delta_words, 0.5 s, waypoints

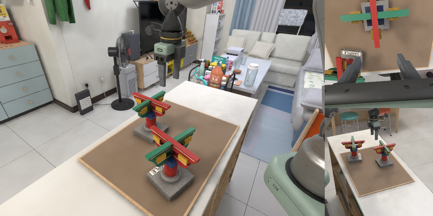R 28 237 571, 0 100 0, 59 0 81, 70. Camera 1283, 1 53 85, 100 -1 0

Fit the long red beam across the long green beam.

done
